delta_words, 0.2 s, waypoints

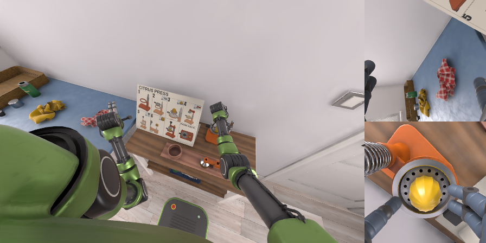R 272 758 543, -2 100 -1, -88 -2 -47, 61, tips 0 -41 146, 12 38 146, -12 37 146. L -406 571 504, -39 34 86, 14 94 -31, 126, tips 0 75 145, 12 -74 147, -12 -74 147. Base. Camera 911, 0 79 61, 100 0 0

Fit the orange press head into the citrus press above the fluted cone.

R left 11 up 28 near 39 ccw 6 close 1t500501499i500500500m500500500 L near 1 cw 1 B499500500
